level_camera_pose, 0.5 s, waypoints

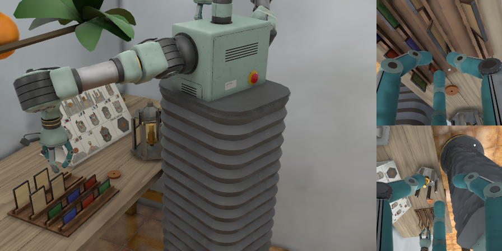R 71 345 1681, 0 100 0, 40 0 -92, 44, tips 0 -30 147, 26 15 147, -26 15 146. L -430 717 1188, 1 100 1, -89 0 46, 25, tips 0 20 146, 18 -10 147, -18 -10 147. Base. Camera 854, 1 43 90, 100 -1 0
R518586670500600500540500408044t500500500i500500500m500500500 L392679547501600501411500546025t500500500i500500500m500500500 B500500500

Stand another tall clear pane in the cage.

Rt500500499 L391682544500600500410500543025
